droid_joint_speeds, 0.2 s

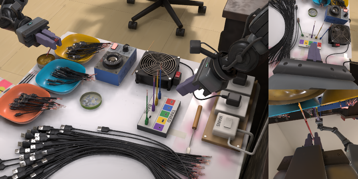R joints -7 59 -59 76 25 66 -137, 289 -299 119, 45 89 0, -89 45 0, 11. L joints 54 41 -86 84 -50 13 -156, 432 105 126, -13 -63 -76, -98 21 0, 0. Torso joints 338. Base. Camera 1107 116 780, -70 -15 -70, -19 98 -2

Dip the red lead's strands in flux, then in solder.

[0.01, 0.43, -0.15, 0.93, -0.01, -0.59, -0.12, 1.00, 0.00, 0.01, 0.00, 0.01, 0.00, 0.00, 0.00, 1.00, -0.001, 0.000, 0.000, 0.00]
